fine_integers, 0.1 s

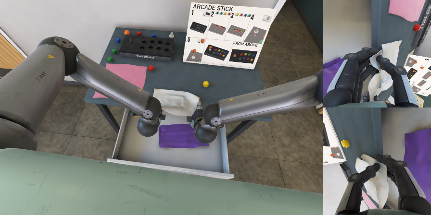R 496 -114 812, 71 0 -70, -70 1 -71, 5, tips 0 -2 143, 23 6 147, 0 21 147, -23 24 146. L 490 87 811, 70 0 -71, 71 -2 70, 0, tips 0 6 146, 23 -7 145, 0 -11 149, -23 1 144. Base. Head 8 60. Camera 121 9 1476, 49 7 -87, 14 -99 0
49562,-11403,81192,-17474,17648,-7297,455,0,-175,14345,2303,556,14731,0,2051,14663,-2303,2437,14647,49007,8684,81086,17780,17504,7346,0,0,623,14573,2303,-659,14459,0,-1054,14891,-2303,141,14389,0,0,0,1388,10447

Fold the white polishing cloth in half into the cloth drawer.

49621,-11394,81147,-17491,17627,-7303,681,0,-737,14439,2303,838,14737,0,1689,14737,-2303,2178,14723,49013,8685,81047,17783,17512,7334,35,0,-813,13815,2303,-681,14450,0,413,14364,-2303,131,14399,1,1,4,1374,10423
